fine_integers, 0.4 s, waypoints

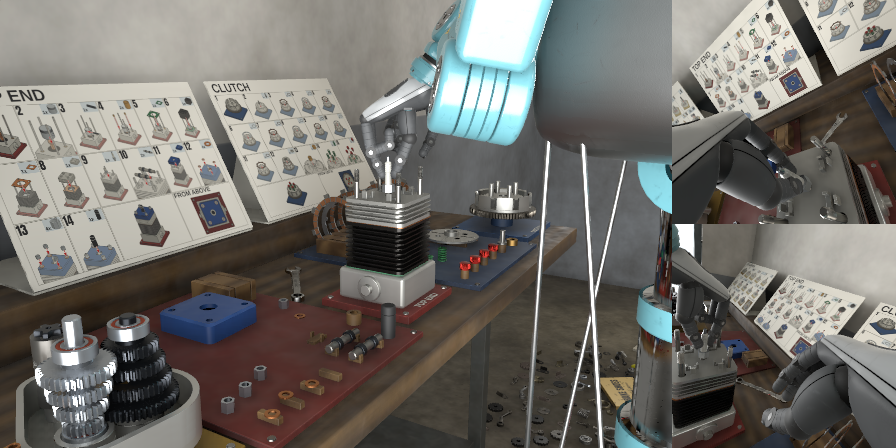R 515 -29 210, -32 39 -86, 51 84 19, 21, tips 15 29 125, 21 65 125, 4 65 125. L 413 112 198, 1 -1 -100, -68 -73 0, 0, tips 15 -36 124, 17 -55 126, 6 -45 63. Base. Camera -312 704 340, 80 -55 -23, -57 -82 -1
51516,-2926,21048,-6673,-25939,-4287,2090,1498,2875,12459,2078,6465,12496,418,6464,12503,41269,11168,19786,29214,-11482,212,0,1545,-3618,12402,1744,-5522,12555,636,-4472,6271,0,0,0

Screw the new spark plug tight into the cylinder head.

51526,-2928,21044,-6675,-25936,-4288,2070,1553,2931,12432,2082,6472,12495,420,6484,12511,41223,11122,19535,29117,-11748,152,55,1669,-5049,11904,1908,-3958,11944,630,-4415,6340,4,-4,-1
